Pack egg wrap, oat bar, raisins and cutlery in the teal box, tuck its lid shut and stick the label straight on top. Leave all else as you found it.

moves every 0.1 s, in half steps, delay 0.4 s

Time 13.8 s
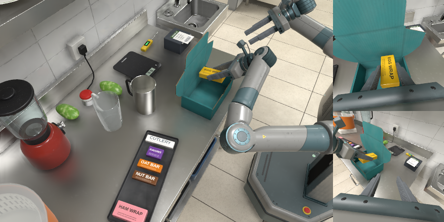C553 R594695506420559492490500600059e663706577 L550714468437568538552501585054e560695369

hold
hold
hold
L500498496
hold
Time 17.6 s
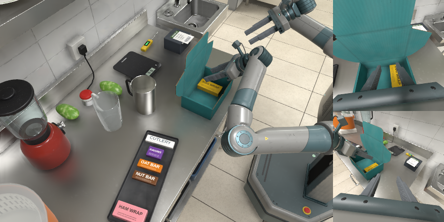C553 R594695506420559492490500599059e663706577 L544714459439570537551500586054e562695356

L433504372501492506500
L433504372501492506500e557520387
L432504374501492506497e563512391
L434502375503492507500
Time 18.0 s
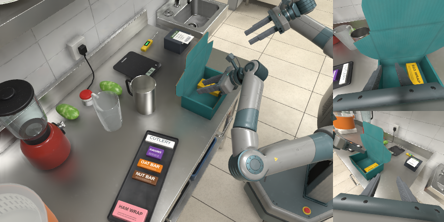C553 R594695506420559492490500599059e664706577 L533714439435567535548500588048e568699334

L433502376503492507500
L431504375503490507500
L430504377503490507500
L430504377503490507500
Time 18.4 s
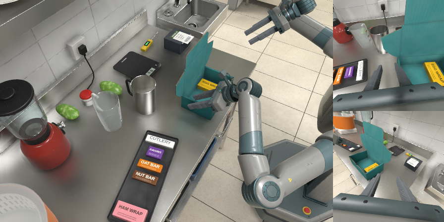C553 R594695506420559492490500599059e664706577 L522715419432565533544500590045e578702316

L430504377503490507500
L431504375502490508500
L430504377502490508500
L432504378502492508500
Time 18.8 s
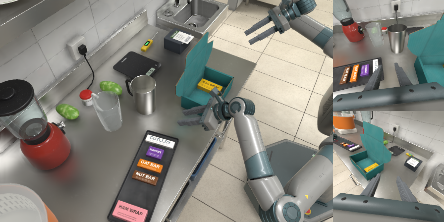C553 R594695506420559492490500599059e664706577 L510716399428562531540500592045e588704302

L433506384501492506500
L442518399501492506500
L455530421
L474538451501496503500
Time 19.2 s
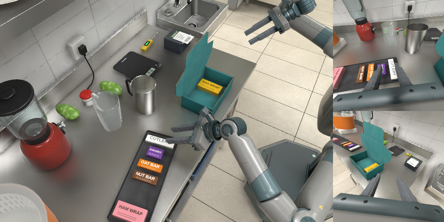C553 R594695506420559492490500599059e664706577 L498718379424559528535500594045e597705294

L488536474
L498524492
hold
hold
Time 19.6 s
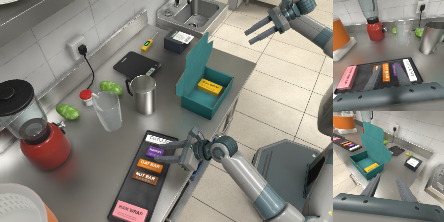C553 R594695506420559492490500600059e664706577 L489721363422557526531500595045e602706290

hold
hold
hold
hold
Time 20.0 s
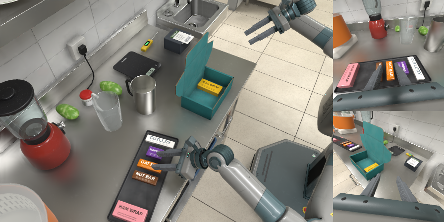C553 R594695506420559492490500600059e664706577 L488725361422557526531500595045e603706289

L504496505
hold
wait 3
L490510505
L475526510e480506514
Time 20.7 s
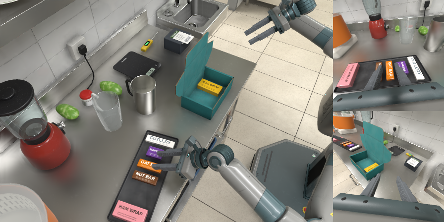C553 R594695506420559492490500600059e664706577 L488725361422557525531500595045e603706289

L460542515501502503500e473510521
L455550517e472512523
L466552514
L479548508
L492542505
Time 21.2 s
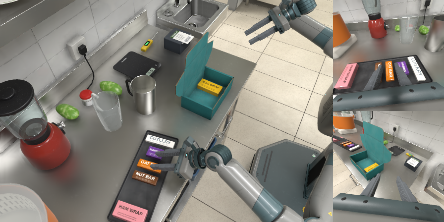C553 R594695506420559492490500600059e664706577 L484729362422557526531500595045e601707291

L499534502
L502522501
hold
hold
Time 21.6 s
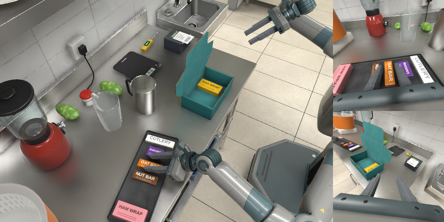C553 R594695506420559492490500600059e664706577 L479737364421556526532500595045e598709293

L503496502500500500497
L503496502500502500496
L502496501500502500497
hold
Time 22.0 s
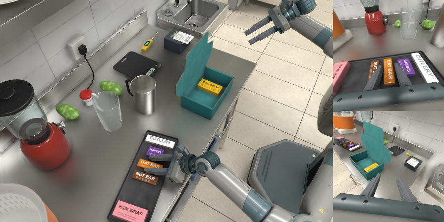C553 R594695506420559492490500600059e664706577 L479740364421556526532500595045e599709293

L503496499500500500497
hold
L503496502500500500497
hold
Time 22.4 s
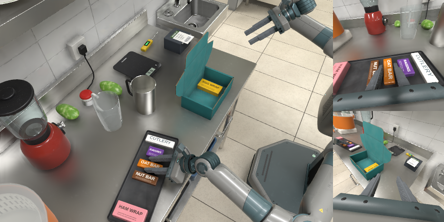C553 R594695506420559492490500600059e664706577 L479740364422556527532500595039e599709293

L503498502500500500497
hold
hold
hold
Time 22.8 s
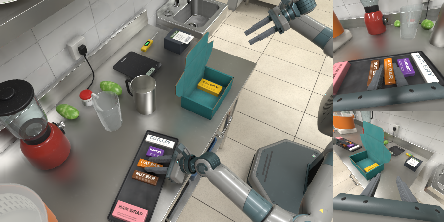C553 R594695506420559492490500600059e664706577 L479740364422556527532500595033e599709293

hold
hold
L502498501
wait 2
L502478501
L506454506
L522430525500502500500
L544418551498504499500
L566426576498506496500
L579438593496508495500
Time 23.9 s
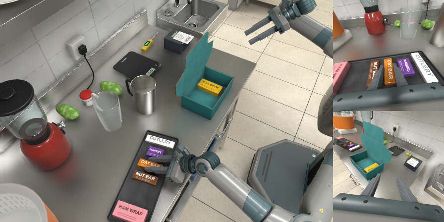C553 R594695506420559492490500600059e664706577 L479740364422556527532500595033e598709293

L585450602496510495500
L589456607496510495500e466486528
L589456607499510494500
L590458609499510494500
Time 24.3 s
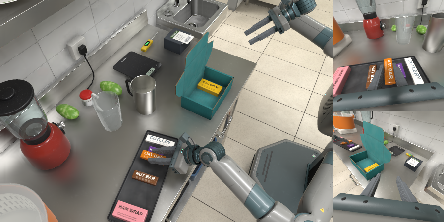C553 R594695506420559492490500600059e664706577 L486728372423557528534500594033e596707295

L589460611499510494500
L588464613497510493500
L585468613497510493500
L583474617497510493500e438482577
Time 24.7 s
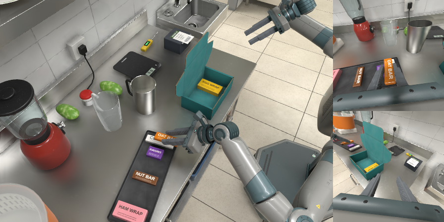C553 R594695506420559492490500600059e663706577 L500721389426560531539501592033e591705299

L579480619498510496500
L578488621498510496500
L574492623498510496500
L571498621499508494500
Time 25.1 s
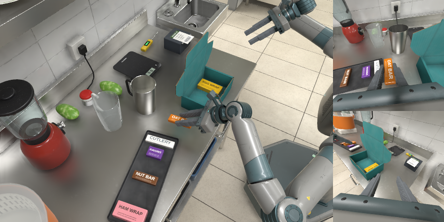C553 R594695506420559492490500600059e663706577 L514716407430563534544501590033e582703310

L563500611499508494500e449484602
L554502596499506494500
L542500573499506497500
L531500552
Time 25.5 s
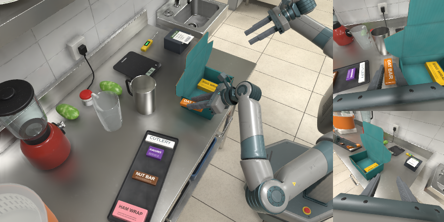C553 R594695506420559492490500600059e663706577 L526714426433565537549501587033e572701325

L519500530
hold
hold
hold
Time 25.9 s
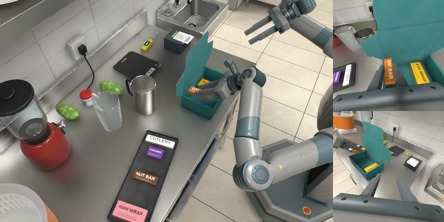C553 R594695506420559492490500600059e663706577 L534714442436567538552500586033e567699338

hold
hold
hold
L501498498
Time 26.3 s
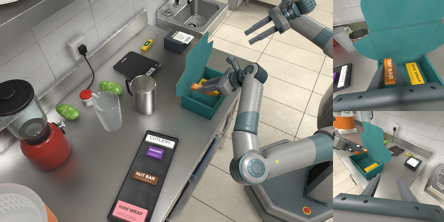C553 R594695506420559492490500600059e663706577 L535715444436567539552500585033e566699340

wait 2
L500516500498500499500
L497538501
L496566502498500496500
L495584504498500496500
L495590504498502496500
L496588502498502496500e504542493
L497574501
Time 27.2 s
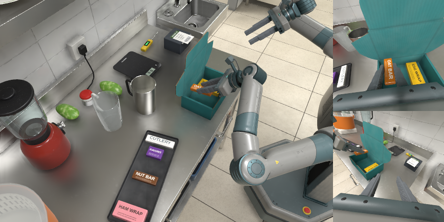C553 R594695506420559492490500600059e663706577 L535718444437567539552500585033e566701339

L500558500
L502544501
L503532499
L503520499
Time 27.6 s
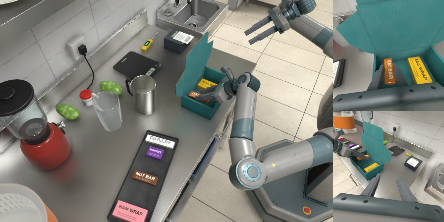C553 R594695506420559492490500600059e663705577 L534733445439569538553500585033e567708338

L501510498500500500507
hold
L500500500
hold
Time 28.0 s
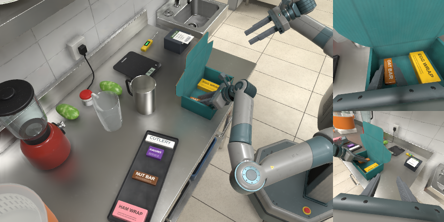C553 R594695506420559492490500600059e664705577 L534740445439569538553500585033e567712337

hold
hold
hold
L502474501
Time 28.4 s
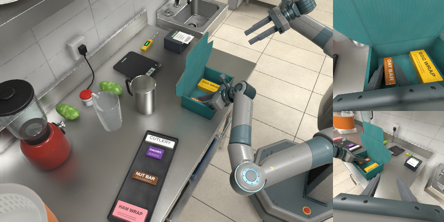C553 R594695506420559492490500600059e664706577 L534741445439569538553500585040e567712337

L503448502
L506410506
L506384506500500500503
L501370494500498500500e494426517
L493374477500498500507
L477410439501494503500
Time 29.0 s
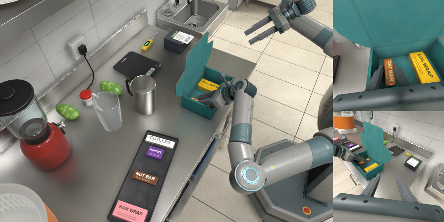C553 R594695506420559492490500600059e664705577 L534735445439569538553500585040e567709338

L459452402502492504504
L447488376503490507500
L440506365503490507503
L436510364502490508500e564522384
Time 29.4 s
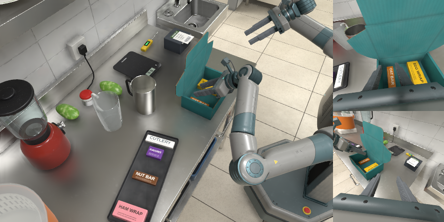C553 R594695506420559492490500600059e663706577 L533715443438569537552500585048e567699338

L432508367502490508500e567514395
L427506371504488509500e567512403
L424506371504488509500
L421506372504486509500
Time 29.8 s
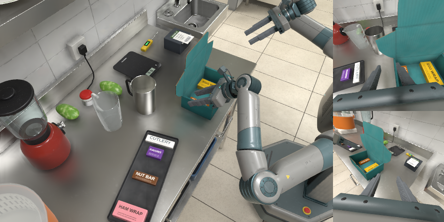C553 R594695506420559492490500599059e663706577 L523715422434567535547500588055e575701321

L420508374504486509500
L421506376504486509500
L423508380504486509500
L434518394504488509500
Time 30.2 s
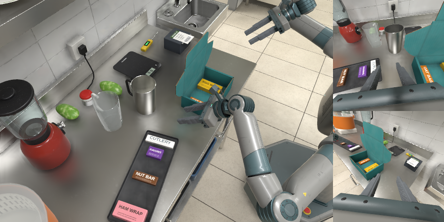C553 R594695506420559492490500600059e664706577 L511716402429563532542501591055e586703305

L447530414503490507500
L468538445
L485538472501496503500
L496526491
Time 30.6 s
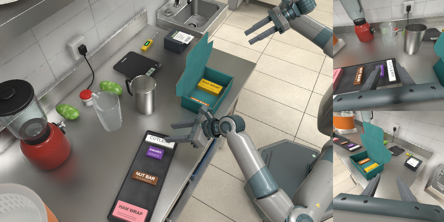C553 R594695506420559492490500599059e664706577 L498718382424559528535500594055e594705297

L501512498
hold
hold
L502498501
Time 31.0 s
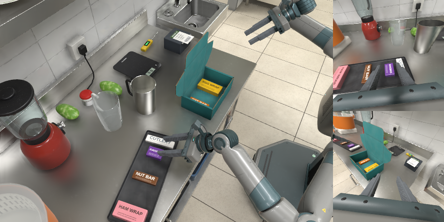C553 R594695506420559492490500600059e664706577 L493724375422557526532500595055e598707293

hold
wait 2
L503496502
hold
hold
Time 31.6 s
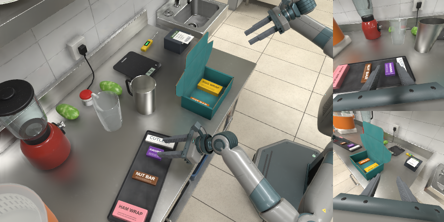C553 R594695506420559492490500600059e663706577 L493725375422557526532500595055e598707293

L489510507
L472524511
L457540516
L453548518501502503500e474512524
L464550516
L478548510
L491540506
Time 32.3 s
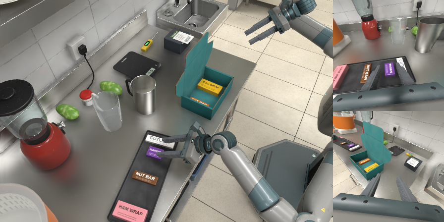C553 R594695506420559492490500600059e663706577 L490728376422557526532500595055e596708295

L498534503
L502524501
hold
hold
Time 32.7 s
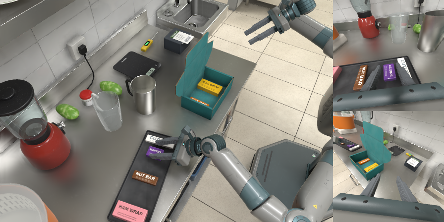C553 R594695506420559492490500600059e663706577 L484736378422556527533500594055e594710297

L503498499500500500497
L502498501500500500496
L502498501500500500497
hold
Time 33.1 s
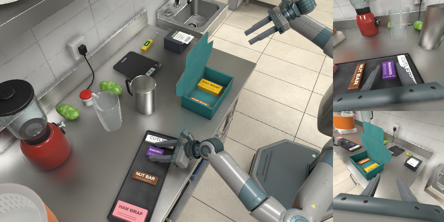C553 R594695506420559492490500600059e663706577 L484740378422556527533500594055e594711297

L503496502500500500497
hold
L503496502500500500497
hold
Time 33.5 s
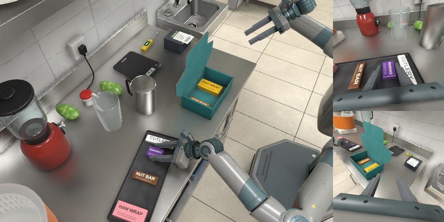C553 R594695506420559492490500600059e663706577 L484740378422556527533500594049e594711297

L503496499500500500497
hold
hold
hold
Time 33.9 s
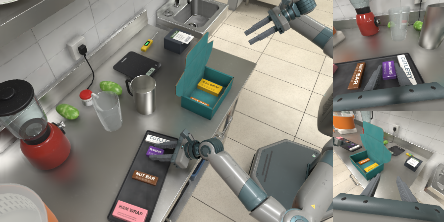C553 R594695506420559492490500600059e663706577 L484740378422556527533500594044e594711297

hold
L503474502
L507450507
L528424527500502500500
L551414550500506500500
L575418572500508500500
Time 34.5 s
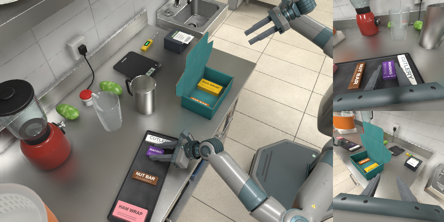C553 R594695506420559492490500600059e663706577 L484740378422556527533500594044e594711297

L590430586500510500500
L598440593500510500500
L600446597500510500500e468484532
L600450601498510499500e460482541
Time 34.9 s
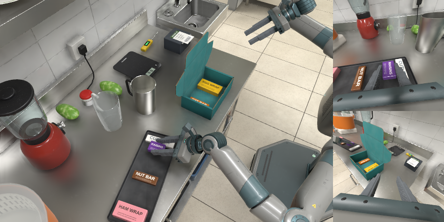C553 R594695506420559492490500600059e664706577 L489729383422556528534500594044e592708298

L599454606498510499500e452482551
L598462612498510499500e445484567
L593470616500510500500e441490574
L588478620500510500500e438486586
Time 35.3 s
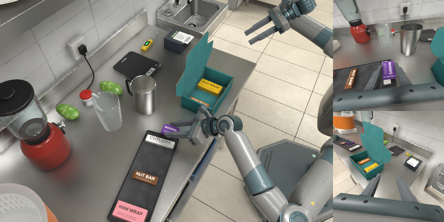C553 R594695506420559492490500600059e663706577 L504720397424556532539500592044e588706303

L584484622500508500500
L581492627500508500500
L579496628500506500500
L577500630500506500500
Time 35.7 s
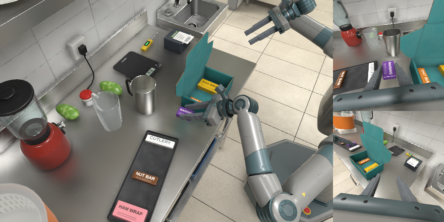C553 R594695506420559492490500600059e663706577 L519714415426557536544500590044e579704314

L577500630500508500500e446484638
L576500629
L573500625500508500500
L568502615
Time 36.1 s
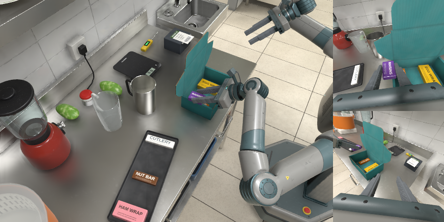C553 R594695506420559492490500600059e663706577 L532713435427557539547500588044e569702333

L559502599500506500500
L545500575
L533500553501504498500
L522498530
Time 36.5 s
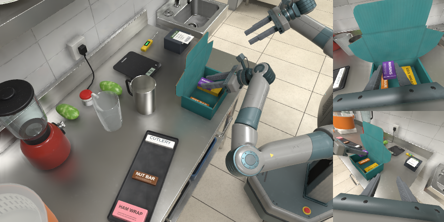C553 R594695506420559492490500600059e663705577 L544713456429557541551501586044e562699355

hold
hold
hold
hold
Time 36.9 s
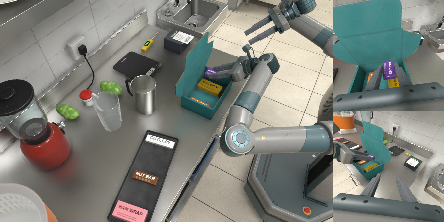C553 R594695506420559492490500600059e663705577 L551714468430557543553501585044e560699368

hold
hold
L502498497
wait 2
L498518499e500510493
L494542501
L489568503499498502500
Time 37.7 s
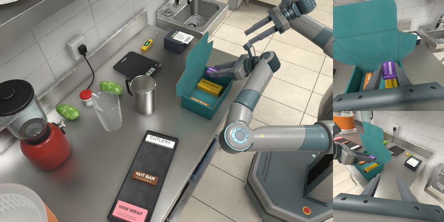C553 R594695506420559492490500600059e664706577 L551714469431558543553500585044e560699369

L488580504
L491576504
L494564501
L498548499502500501500
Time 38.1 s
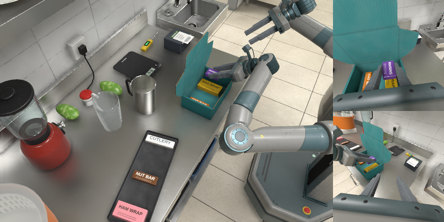C553 R594695506420559492490500600059e664706577 L550719470431558543553500585044e560702368

L501538498
L503524499
L503512499500500500507
hold
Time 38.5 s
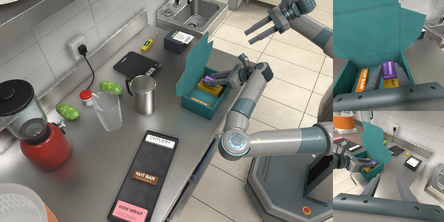C553 R594695506420559492490500600059e663706577 L549731470430557543552501585044e560710367

hold
L501498498
hold
hold
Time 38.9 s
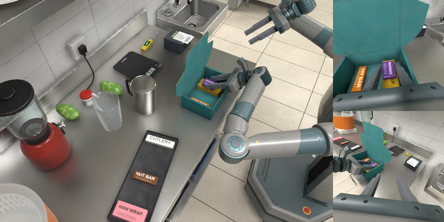C553 R594695506420559492490500600059e663706577 L549734470430557543552500585051e560712367

hold
L501476498e498480496
L501452498
L500416496
L497396489
L483402459500498500500
L465426427500496500497
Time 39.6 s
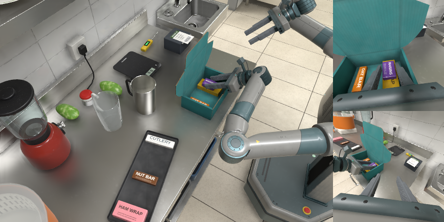C553 R594695506420559492490500600059e663706577 L549731470430557543552500585051e560710367

L449460396500494500500e519484389
L442482380500492500500e525500368
L439494373500492500500e534506364
L439498373500492500497
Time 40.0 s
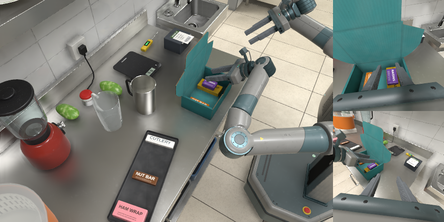C553 R595695506420559492490500600059e663706577 L546717465430557542552501586048e561701363

L438500372500492500500
L435500373500492500500
L435500373502492501500
L431500375502490501500e565510387
